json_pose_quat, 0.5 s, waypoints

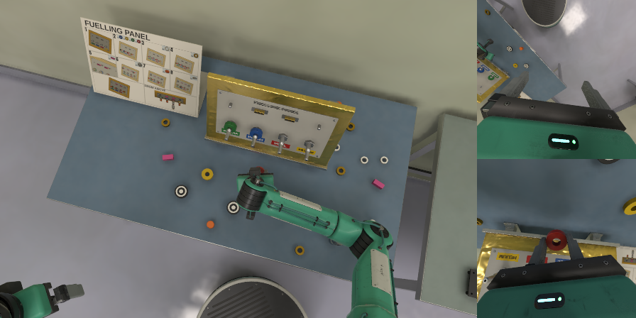R 592 -278 115, 38 -34 -86, 42 89 -16, 40. L 441 238 634, 0 0 -100, 0 100 0, 110. Base. Camera 371 -102 1324, 24 -11 -97, -42 -91 0
{"right": {"position": [0.592, -0.278, 0.115], "rotation": [0.231, 0.192, 0.945, -0.132], "gripper": 0.040}, "left": {"position": [0.441, 0.238, 0.634], "rotation": [0.001, 0.001, -1.000, 0.001], "gripper": 0.110}, "base": [0.000, 0.000, 0.000]}

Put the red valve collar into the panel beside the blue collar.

{"right": {"position": [0.566, -0.308, 0.188], "rotation": [0.481, 0.266, 0.811, -0.198], "gripper": 0.030}, "left": {"rotation": [0.001, 0.001, -1.000, 0.000]}}
